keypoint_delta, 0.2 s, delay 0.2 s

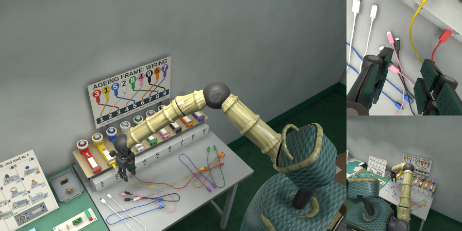R -205 1302 952, 1 100 0, 64 -1 77, 42. Camera 1464, 1 68 73, 100 -2 0

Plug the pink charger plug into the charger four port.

R512504492471499534526500464
